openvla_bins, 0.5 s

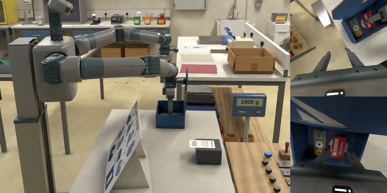R 146 102 2041, 2 95 32, -9 32 -94, 68. L 127 -106 2259, 3 97 24, -46 22 -86, 68. Base. Camera 1617, -2 -95 -33

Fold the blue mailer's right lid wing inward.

121 78 72 139 169 145 135 166 112 99 106 230 141 136 128 128 128
